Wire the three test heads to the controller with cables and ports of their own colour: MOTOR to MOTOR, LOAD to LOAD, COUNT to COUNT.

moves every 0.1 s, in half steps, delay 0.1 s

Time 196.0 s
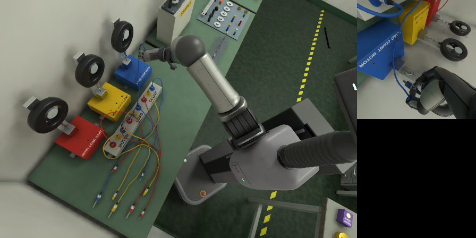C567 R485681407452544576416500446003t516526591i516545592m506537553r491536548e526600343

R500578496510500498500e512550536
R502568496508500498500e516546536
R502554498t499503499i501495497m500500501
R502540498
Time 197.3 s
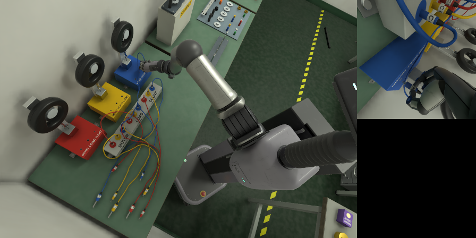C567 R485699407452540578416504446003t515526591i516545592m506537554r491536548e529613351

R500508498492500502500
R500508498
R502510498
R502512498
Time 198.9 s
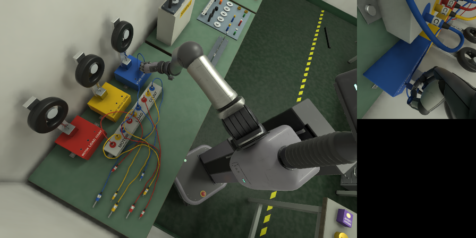C567 R485703407451543576416500446002t513527590i516545592m506537554r491536548e530616353

R510528506
R510532506498502498500
R510526506
R510522504
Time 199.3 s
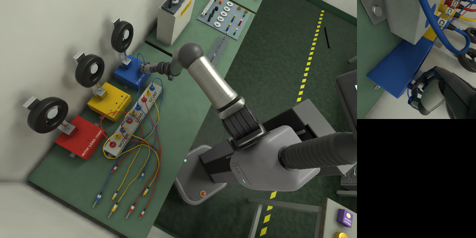C567 R486704408451542576416500446001t512528590i515546593m506537553r491536547e531618355

R506510502
R502500500
R502498500
hold
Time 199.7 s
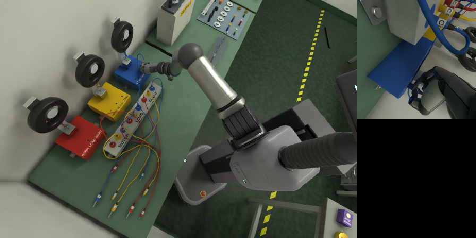C567 R486704408451543576416500446001t512528590i515546593m506537553r491536547e531618355

hold
R504500500
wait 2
R504500500t502513493i503486491
R502498500t499500500i500499500
R502496498t500498500i500501500
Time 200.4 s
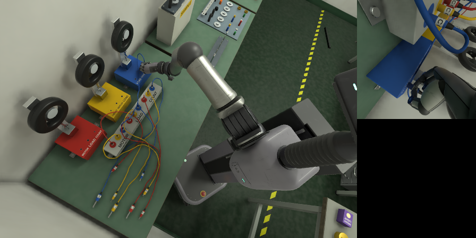C567 R486704408452543576416500446001t512528590i515546593m506537553r491536547e530617354

R502492498t501497500i500502500
R508480488t501496499i500503499
R514466478t500493500i499510499m500499502r500499502
R518444470t501496500i499510498m500500505r500499504
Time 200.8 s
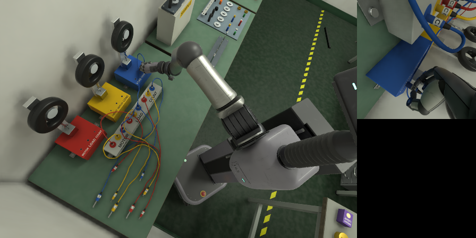C567 R486703407452544576416501446007t513524590i515550593m506537553r491536547e530616353

R518424468t501500501i499506499m500500505r500499504
R514398464i500501500m500500505r500499505e483416444
R511384452496502500500i500499500m500500505r500499504
R493396424486508500500t501501500r500499504
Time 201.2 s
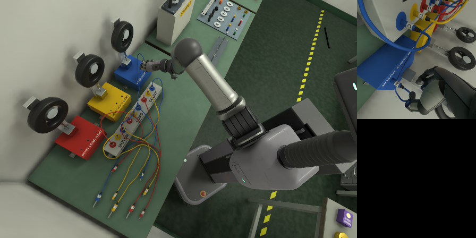C567 R489691403452544576416501446013t514522591i514557592m506537559r491534553e527607347

R475422394474516498500
R458452369466520498500m500500501
R450474355462522496500
R446484351460522496500e513432424
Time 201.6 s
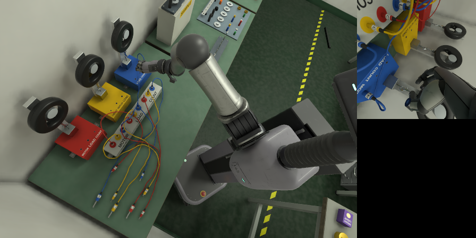C567 R485680387458554573412495453012t514523591i514557592m506537562r491533555e525591334

R446488349460522496500e515442428
R448490349458524496500e515450430
R450492347458524496500e511458428
R456496345458522496500
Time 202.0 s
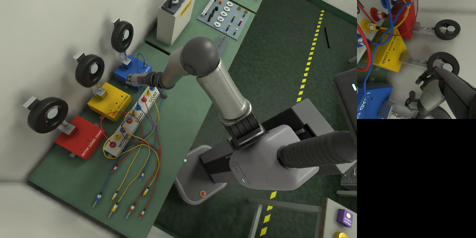C567 R477678364468569565406488467012t514523590i514557592m506537562r491533556e527581322

R464500344458522496500
R474504344458520498500
R484506344458520498500
R494512344458520498500
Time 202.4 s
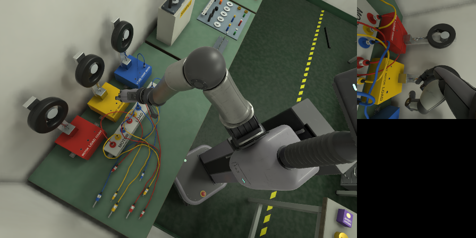C567 R471679340476583551403484481012t515523590i514557592m506537562r491533556e528577310

R504514344458520498500
R512518344460518500500
R520522346460518500500
R528526348460516500500e499506452
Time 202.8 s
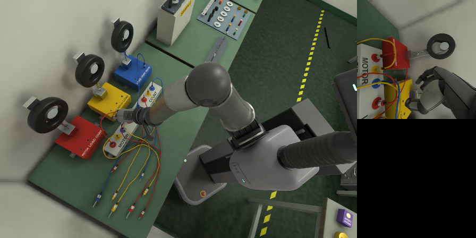C567 R471682315482592534402482495012t515523590i514557592m506537562r491533556e529575299

R534528350462516502500e496508458
R542530352462516502500
R548532355464516502500
R552534357464514502500
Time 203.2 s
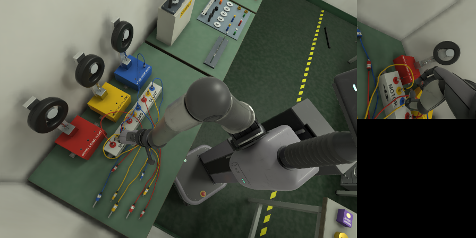C567 R476686292483597516402482508012t515523590i514557592m506537562r491533556e528577291

R556536359464514502500
R558536359464514502500
R558536359464514502500
R560536359464514502500
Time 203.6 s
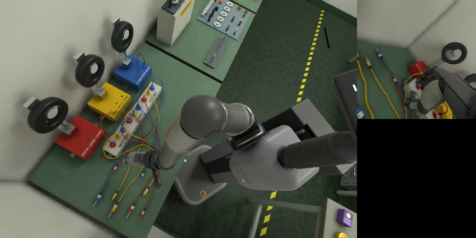C567 R484692269483598499403483519012t515523590i514557592m506537562r491533556e526581283

R560538359464514502500
R560540359464514504500
R558546363462514504500
R551560375458516502500
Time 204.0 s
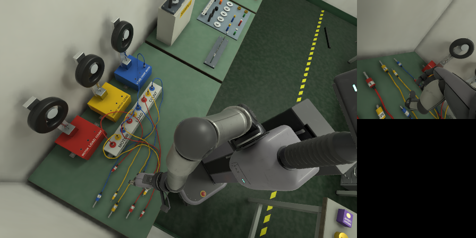C567 R493698247481596482405487529012t515523590i514557592m506537562r491533556e524588274

R541574394456518499500
R525584428456518499500
R513584456460516500500
R504570478468512500500
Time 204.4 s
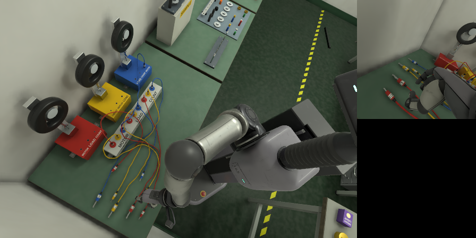C567 R498709231478590463409494540012t515523590i514557592m506537562r491533556e520602265

R500550490478508500500
R500530498
R502514500494502500500
hold
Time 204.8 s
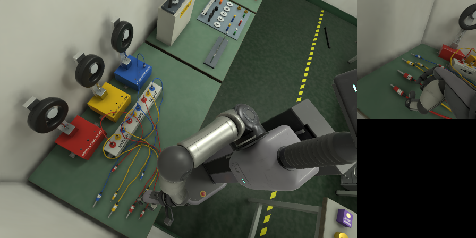C567 R498717229476585453411499545012t515523590i514557592m506537562r491533556e517613264

hold
hold
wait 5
R496514484500508500500t500501499i500498499
R490526470500514500500t500505498i501494498m500500499r500501498
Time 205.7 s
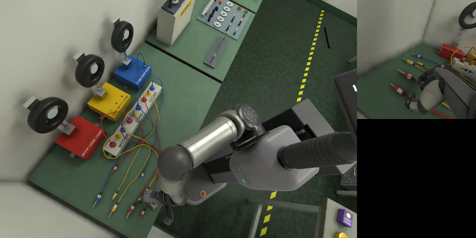C567 R498717229476585453411500545011t515523590i514557591m506537562r491533556e517613264

R488536462500516500500t500502499i500498499m499500500r500501500
R490538462500516500500t501506498i501495498m500500498r500500498
R492536472t500498501i500502501m500500501r500500501
R496530482
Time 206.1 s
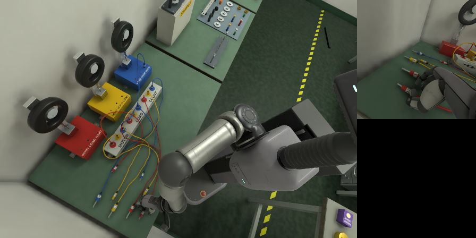C567 R496723224472585455415500552004t515527589i515552590m505537561r491534554e518619260

R498520490i499503502
hold
hold
Rt500499501
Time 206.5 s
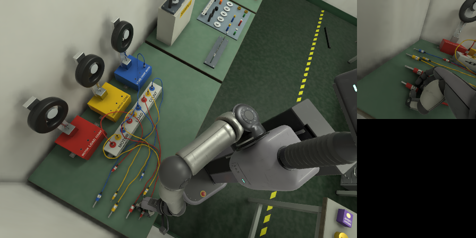C567 R496726222471585455416500554009t515524590i515555591m505537562r491534555e518623259

R500502500
Ri500501501
Rt500503501i501497501
Rt500504500i501496500
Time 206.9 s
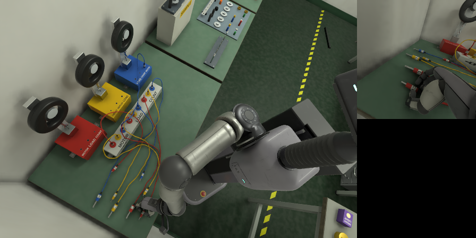C567 R496726222471585455416500554009t515524590i515555591m505537562r491534555e518623259

R500500498i500495500
Rt499503500i500495500
Ri500495500
Ri500495500
